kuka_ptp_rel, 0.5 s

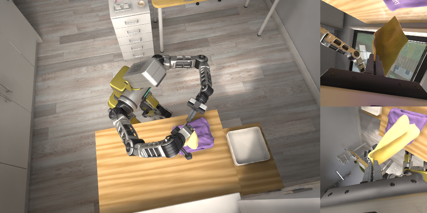R joints 118 27 -54 46 -59 110 -112, 471 -146 457, 4 75 -66, -29 -63 -72, 4. L joints 80 39 -64 103 -47 43 -44, 428 -36 260, -3 -98 -19, 100 -4 0, 3. Torso joints 230. Base. Camera 563 -472 1459, -25 32 -91, 85 53 -4

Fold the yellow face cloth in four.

R: PTP_REL {A1 1.52, A2 1.19, A3 -1.98, A4 1.00, A5 1.61, A6 1.93, A7 18.09}
R: GRIP(0.0)
L: PTP_REL {A1 13.73, A2 1.76, A3 -2.82, A4 -3.31, A5 -2.24, A6 13.56, A7 10.46}
L: GRIP(0.0)
